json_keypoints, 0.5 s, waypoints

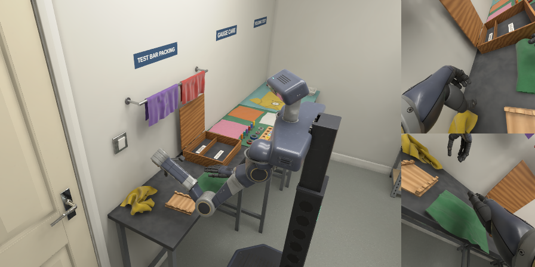R 354 -1 839, 36 -2 -93, 93 -4 36, 30, tips 56 104 74, 27 144 97, 4 154 102, -18 145 98, -40 123 85. L 595 159 931, 9 -15 -98, -57 81 -18, 40, tips 15 -20 124, 21 -74 125, 4 -74 125, -13 -75 121, -28 -77 110. Base. Camera -173 1129 1831, 44 -76 -48, -86 -50 1
{"right": {"points": [311.6, 1.8, 951.4, 331.0, 0.4, 830.4, 377.6, -1.4, 848.2], "thumb": [56.0, 103.8, 74.3], "index": [26.8, 144.0, 96.7], "middle": [4.5, 153.5, 102.0], "ring": [-18.0, 144.6, 98.0], "little": [-39.8, 122.5, 84.8]}, "left": {"points": [583.3, 177.1, 1049.3, 577.7, 183.1, 925.9, 611.5, 134.9, 936.4], "thumb": [15.0, -19.6, 124.3], "index": [21.2, -74.3, 125.3], "middle": [4.2, -74.4, 125.1], "ring": [-12.8, -75.5, 121.4], "little": [-27.8, -77.0, 109.6]}, "base": [0.0, 0.0, 0.000]}

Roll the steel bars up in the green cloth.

{"right": {"points": [327.3, 4.9, 890.3, 353.0, 4.0, 770.5, 398.7, 2.5, 790.7], "thumb": [55.8, 104.1, 74.0], "index": [26.9, 143.9, 96.7], "middle": [4.3, 152.6, 102.3], "ring": [-18.1, 144.7, 97.8], "little": [-39.9, 122.5, 84.8]}, "left": {"points": [583.4, 177.0, 1049.2, 577.6, 183.2, 925.8, 611.6, 134.7, 936.5], "thumb": [15.1, -19.4, 124.4], "index": [21.2, -74.4, 125.3], "middle": [4.1, -75.0, 125.0], "ring": [-12.8, -76.2, 121.4], "little": [-27.8, -76.8, 109.6]}, "base": [0.1, 0.0, 0.000]}
